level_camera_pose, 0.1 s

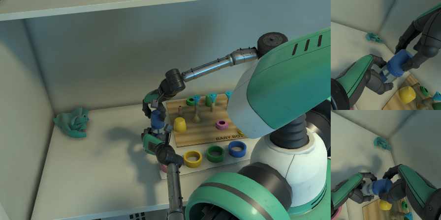R -82 730 1000, 7 99 13, -82 -2 57, 40, tips 15 18 124, 24 72 125, 6 74 125, -10 42 56, -22 42 51. L -80 811 1003, 25 33 91, 96 0 -27, 46, tips 15 -16 124, 24 -76 125, 6 -77 126, -10 -43 56, -22 -42 51. Base. Camera 883, -4 57 82, 100 6 0
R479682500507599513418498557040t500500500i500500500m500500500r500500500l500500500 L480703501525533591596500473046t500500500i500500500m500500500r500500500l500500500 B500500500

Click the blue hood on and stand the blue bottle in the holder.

R480685500507599513418499557024t505549479i497476492m499475490l501499501 L480704501525534591596499473031t500455484i498523494m499522493
